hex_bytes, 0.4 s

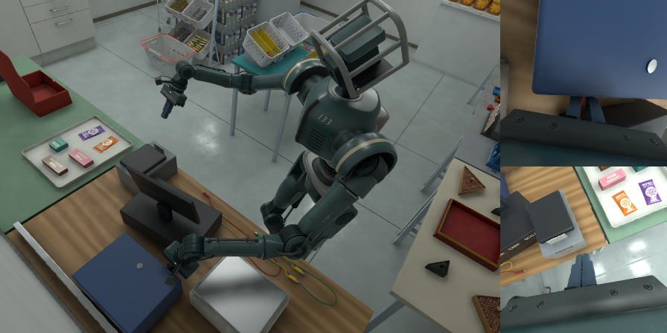R -273 864 1051, -40 85 -35, -66 0 75, 0. L -160 1025 454, -39 91 9, -74 -37 56, 10. Base. Camera 1080, 7 74 67, 99 -10 0

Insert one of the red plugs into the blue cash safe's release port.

800800800800800800F457B47FF7F4800800800FFF800800800
